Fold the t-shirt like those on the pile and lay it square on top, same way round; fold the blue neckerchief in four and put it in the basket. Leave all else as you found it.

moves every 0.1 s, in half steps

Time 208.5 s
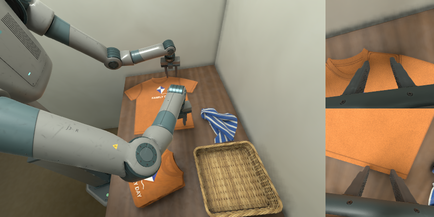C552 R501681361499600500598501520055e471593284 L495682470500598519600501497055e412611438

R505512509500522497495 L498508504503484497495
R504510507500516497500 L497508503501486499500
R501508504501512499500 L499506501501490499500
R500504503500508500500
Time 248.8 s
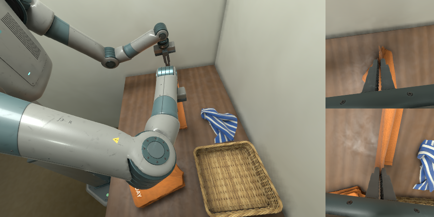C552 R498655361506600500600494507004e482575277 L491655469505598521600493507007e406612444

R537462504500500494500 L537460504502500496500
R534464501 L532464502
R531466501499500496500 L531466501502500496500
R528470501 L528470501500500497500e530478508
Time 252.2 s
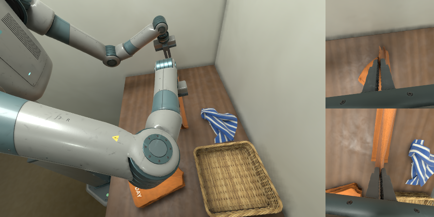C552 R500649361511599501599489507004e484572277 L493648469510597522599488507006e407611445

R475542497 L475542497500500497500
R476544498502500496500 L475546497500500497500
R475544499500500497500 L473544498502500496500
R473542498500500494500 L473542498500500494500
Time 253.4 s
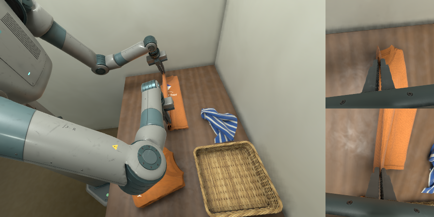C552 R487671360519598501598481507004e475585276 L480670468517596522598481507006e386622442

R470532498 L470532498
R470530498502500496500 L470530498500500494500
R470528498502500496500 L470528498500500494500
R470526498500500494500 L470526498500500494500
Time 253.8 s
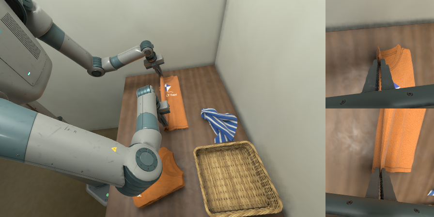C552 R482676360521598502597479507004e472589276 L475676468520596522597478507006e379624440

R472524496500500494500 L472524496502500496500
R472522496500500494500 L472522496502500496500
R472520496 L472520496
R472518496 L472518496500500497500
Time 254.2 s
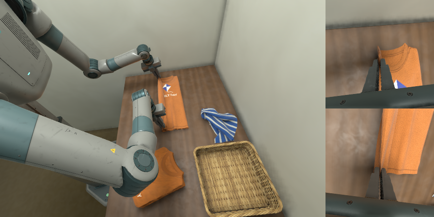C552 R478680360524597502597476507004e470593277 L470680468522595523597476506006e373625439

R472518496500500497500 L472516496500500497500
R472518496 L472516496500500497500
R472516496500500497500 L470516498
R473514498 L473516498500500497500e472502502
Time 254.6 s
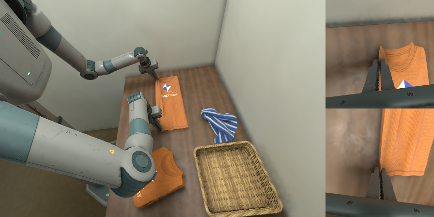C552 R473684359525597502597475507004e467596277 L466683467523595522597475506006e367627438

R475514497500500497500 L473514498
R479512498 L479510498
R484508498 L484506498
hold
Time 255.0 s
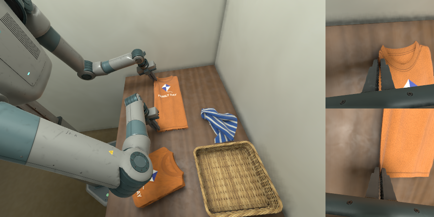C552 R470686359526597502596474507004e465598277 L462685467524595522596474506006e362627438

hold
L497498500
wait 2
R496498498
R496498498500500500510 L499498499500500500504
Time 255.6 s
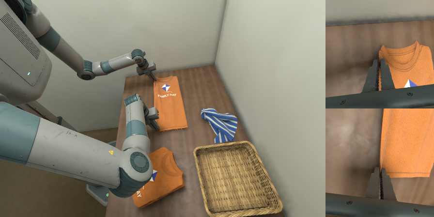C552 R469686359526597502596474507006e465598277 L462685467524595522596474506008e362627438

R494498497500500500506 L496498498
R493496498500500500507 L493496498500500500511
R487496498 L487494498
R484494498500500500521 L484494498500500500510
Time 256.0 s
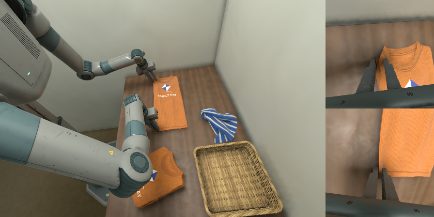C552 R468686359526597502596474507011e465598277 L461685467524595522596474507031e361627438

R484492498 L484492498
R487488498500500500524 L486490497500500500503
R487482498 L486482497
R487474498500500503525e510488499 L487474498500500503503
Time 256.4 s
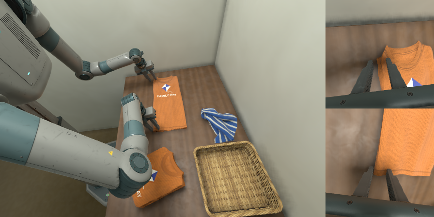C552 R466684359526597502596474507037e464598277 L458683467524595522596474507038e359627439

R487464498501500504500e516484499 L490462498501500504500
R490458498500500506503 L490456498500500506500
R492458497498500507500 L492458497500500506500
R496464498 L493464498498500507500
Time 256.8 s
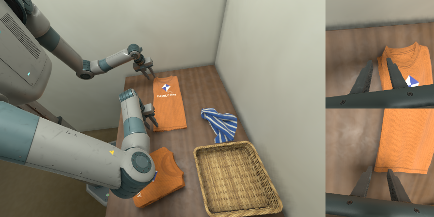C552 R465678359523597502597477507040e467596276 L457677467521595522597477506038e360627440

R496476498498500504500 L496476498
L497488500500500503503
hold
hold
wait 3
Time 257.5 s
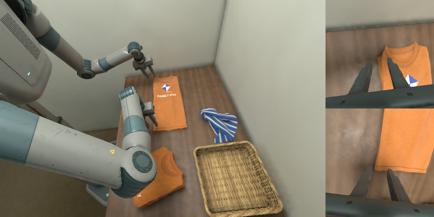C552 R464675359521598501598479507040e468595276 L457674467519596522598479506041e361626441

R501496504501506501500 L499496493500504500500
R507494510501510501503 L500494486501510501500
R512492519501516501500 L501490480501516501500
R518490525501520501500 L502488476503520503503
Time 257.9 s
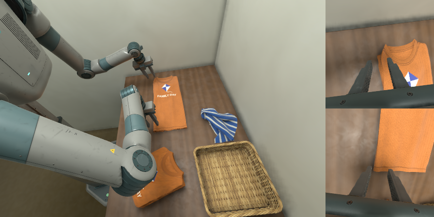C552 R465674360520598501598480502043e468595278 L457674465519596522598480502041e361626441

R520488530503524503500 L504486472503522503500
R522484535504526502500 L504486469503526503500
R524484537504530502500 L505484465503530503500e501492518
R527482540504532502503 L505484462503532503500e501492521
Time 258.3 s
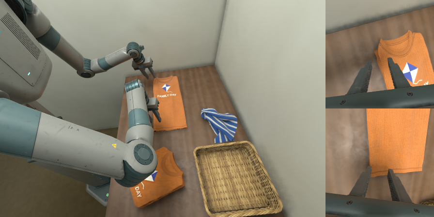C552 R469672366519598499597481487043e468596283 L458671460521596520597482487044e361626443

R530482543504534504500 L507482458503534503500e504492521
R533480546504536504500 L507482455503536503503
R534480550504538504500 L507480452504538504500
R534478550504540504500 L506480451504540504500
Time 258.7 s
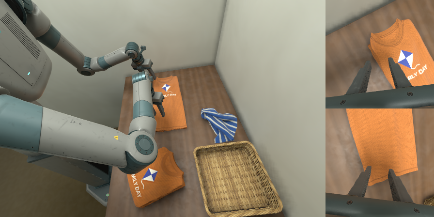C552 R475669374516599498593485466046e468596291 L459669453523596518593484466047e361624446

R535478552504542504500 L507478449504542504500
R537476553506542503503 L507478449504544504500
R537478556506544503500 L507478446504544504500
R540478556504544504500 L507478446504544504500
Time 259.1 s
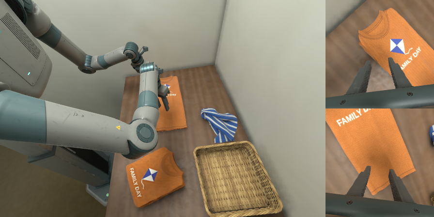C552 R482666384512599497581488443049e468596301 L461665444525596515581488443047e363623449

R540478556504544504500 L507478446504544504503
R538476555504544504500 L508478448504544504500
R537476553506544503500 L508478448504544504500
R538476555506544503503 L507478446504544504500
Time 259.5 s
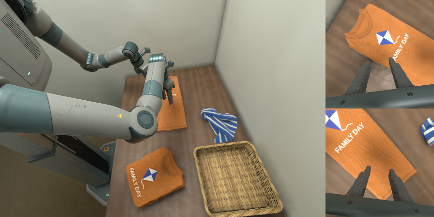C552 R489662394508600496564492423049e468594312 L462662435525596511564492423050e367621452

R537478553506542503500 L507478446504542504500
R535478552504540504500 L506478448504540504500
R533478549503538503500 L507480452504538504500
R533478546504538502500 L507482455504538504503
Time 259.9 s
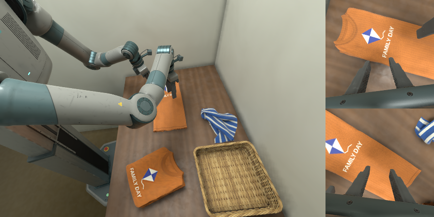C552 R495659403504600497543495410052e468590324 L464658427525597507543495410050e372620454

R530480543504536502500 L507482455504536504500
R527482540504534502503 L507482458503534503505
R527482537504530502500 L505482459503530503500
R525484535504526502500 L504486466503528503500
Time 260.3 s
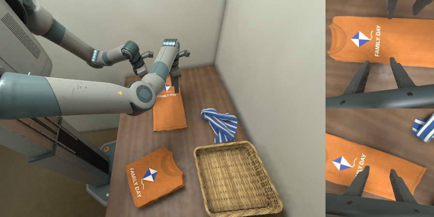C552 R501656411502600498523498403055e467586333 L465656420524597504524498403055e378619454

R520486530504524502500 L504486469501524504500
R518488525501520501500 L502488473500522503500
R514488520501516501500 L502490476501518501500e522490506
R510492513501512501500 L502492482501514501500
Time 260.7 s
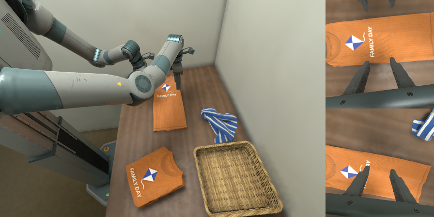C552 R504654416500600499511499401055e466581340 L466654415523597502510499401055e382617455

R504494507503508500500 L500494489
R501496501
hold
hold
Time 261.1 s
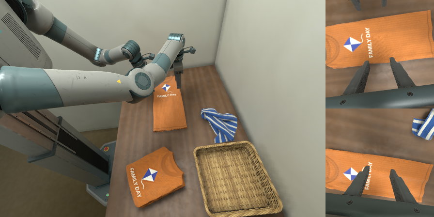C552 R505654417500600500507500400055e466580341 L466653414522597502507500400055e383617455

hold
hold
Re485508514
Re475518518
Re467524523
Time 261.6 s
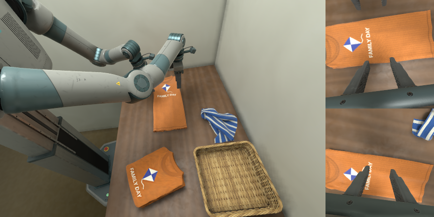C552 R505653417500600500507500400055e465582342 L466653414522597501507500400055e383617455

R497498497e465522525
Re465520527
Re465516527
Re465514527 L500498497
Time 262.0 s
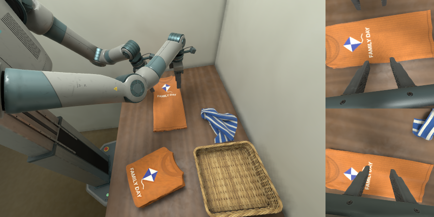C552 R505653417500600500507500400055e458586345 L466653414522597501507500400055e383617455

hold
hold
hold
hold
R497498497
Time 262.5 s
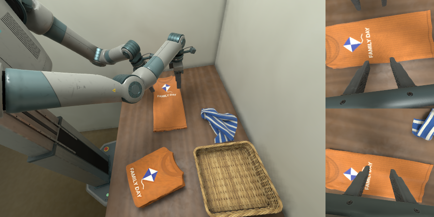C552 R505654417500600500507500400055e456588347 L466653414522597501507500400055e383617455

R497508497e497508508 L499508499e503510500
R497524497e497522508 L499524499e503526500
R497542497e498538507 L497544497e500542500
R497556497e501544504 L499558499e497550500
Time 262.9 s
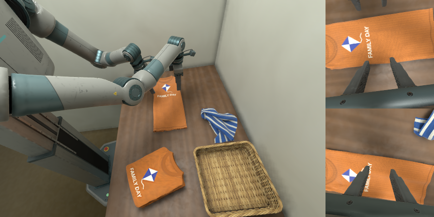C552 R505659417500600500507500400055e455591348 L466659414522597501507500400055e383620455

R500558497e501546504 L499558499e497552500
R499556496e501546504 L499556499e500552500
R497548497e503546503 L497548497e503550500
R497548497e503546503 L497548497e503550500
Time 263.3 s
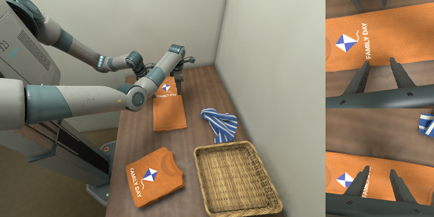C552 R505669417500600500507500400055e455600348 L466669414522597501507500400055e382629455

R499546499e503544503 L499546499e503550500
R500542497e504544504 L499542499e506550500
R499530499e504540504 L499532499e508544500
hold
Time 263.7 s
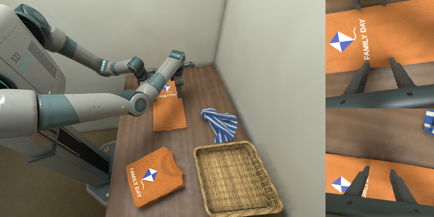C552 R505676417500600500507500400055e455609348 L466676414522597501507500400055e383638455

hold
hold
hold
hold
hold
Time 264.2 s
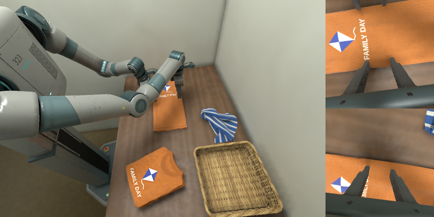C552 R505676417500600500507500400055e455610348 L466676414522597501507500400055e383639455

R497504497 L500502497
R497508497e507494499 L500508497
R497516497e509492497 L499514499
R500520497e510492499 L499520499
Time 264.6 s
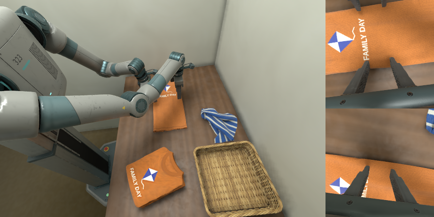C552 R505678417500600500507500400055e455610347 L466678414522597501507500400055e383639455

R499526496e508492500 L499524499
R499528496e507492502 L499528499
R497528497e507492502 L499528499
R497528497e506492503 L497528497
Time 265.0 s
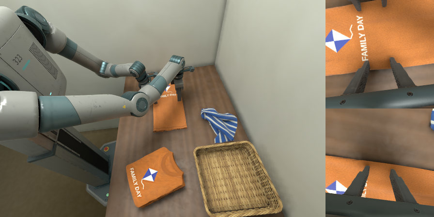C552 R505683417500600500507500400055e456610347 L466683414522598501507500400055e381640455

R497526497e507492504 L499526499
R499524496e506492506 L499522499
R500520497e506490506 L499518499
R499514499e506490506 L499514499
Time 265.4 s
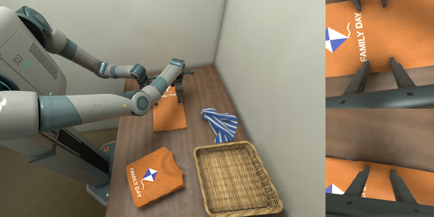C552 R505688417500600500507500400055e457609347 L466687414522597501507500400055e379641454

R499506499e504490504
Re503494503
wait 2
R497502497
hold
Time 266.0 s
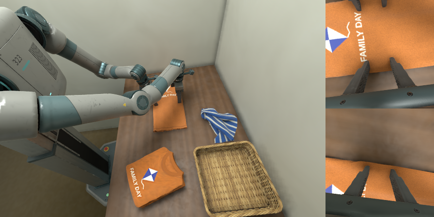C552 R505688417500600500507500400055e458608347 L466687414522597501507500400055e379641454

R497502497500500500494 L499502499500500500495
hold
hold
hold
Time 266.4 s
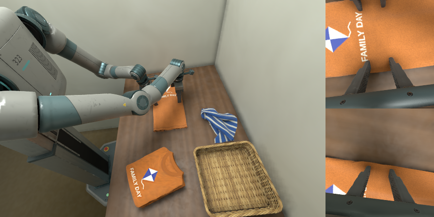C552 R505688417500600500507500400049e458608347 L466687414523597501507500400050e379641454

R497502497500500500495 L499500499500500500494
hold
R497502497500500500494 L499500499500500500495
hold
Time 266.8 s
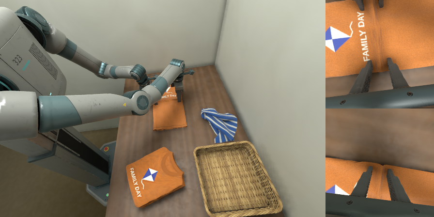C552 R505688417500600500507500400039e458608347 L466687414523597501507499400040e379641454

R497502497500500500495 L499502496500500500494
hold
R497502497500500500494 L499502499501500501495
L499500499
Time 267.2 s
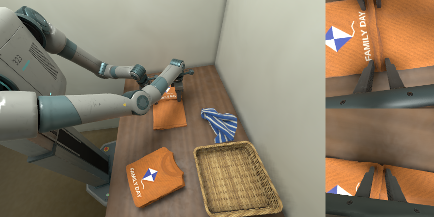C552 R505688417500600500507500400029e458608347 L466687414522597501507500400029e379641454

hold
hold
R499502496500502500495 L499502499501500499495
hold
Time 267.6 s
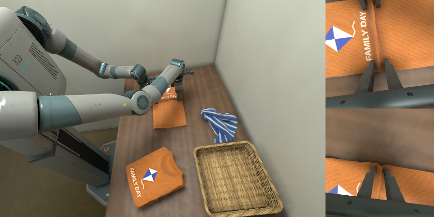C552 R505688417500600500507500400025e458608347 L466687414522597502507500400025e379641454

hold
R497502497500500500500 L499502499500500500500
R497502497500500500494 L499502499500500500494
hold
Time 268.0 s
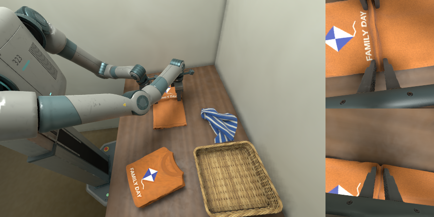C552 R505688417500600500507500400020e458608347 L466687414523597502507500400019e379641454

hold
R497502497500500500494 L499502499500500500494
hold
hold
hold
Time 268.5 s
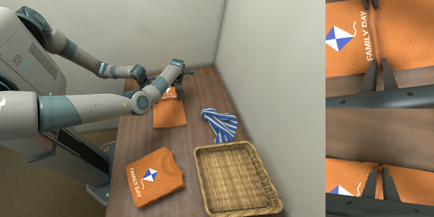C552 R505688417500600500507500400014e458608347 L466687414523597501507500400014e379641454

R497502497500500500495 L497502497500500500495
hold
L499502499
hold
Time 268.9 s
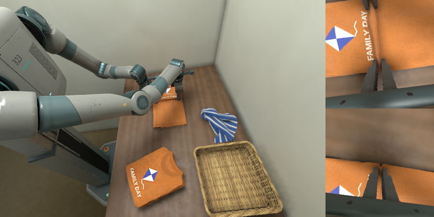C552 R505688417500600500507500400011e458608347 L466687414523597501507500400011e379641454

R499504499500500500496 L499502499501500501496
hold
hold
hold
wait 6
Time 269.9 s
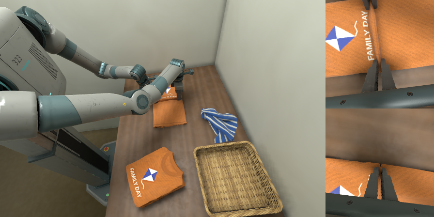C552 R505688417500600500507500400008e458608347 L466687414523597502507500400009e379641454

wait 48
R497500497 L499498499
R497488497e499484501 L499486499e500484500
R497470497e499466501 L499470499e500466500
R499448499e501448501 L499450499e503450500
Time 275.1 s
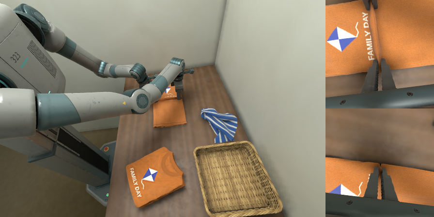C552 R505685417500600500507500400008e458606347 L466684414522597502507500400009e379639454

R497432497e503444500 L497434497e506446500
R497436497e504442502 L497436497e506446500
R497440497e501442504 L500440497e506446500
R499446499e500442506 L500448497e503446500
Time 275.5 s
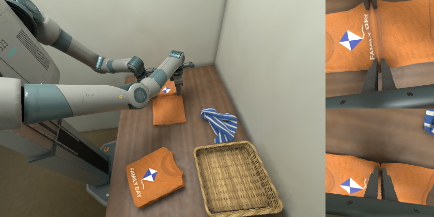C552 R505674417500600500507500400008e458597346 L466674414522597502507500400009e379630454

R499446499e500442506 L500446497e503446500
R497448497e500442506 L499448499e500448500
R497452497e498442507 L499452499e500448500
R499464496e498448510 L499466499e499454499
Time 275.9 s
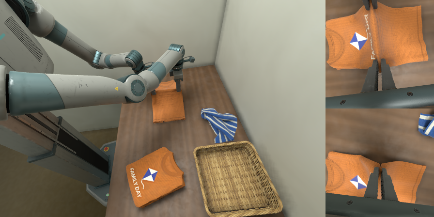C552 R505666417500600500507500400008e458588346 L466665414523597502507500400009e379620454

L497482497
hold
hold
hold
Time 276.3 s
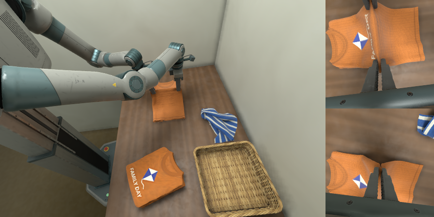C552 R505665417500600500507500400008e458585347 L466664414522597502507500400009e379617454

hold
hold
R497496497
R499494496503500500500 L499496496
R499492493507500502500 L499492493506500500500
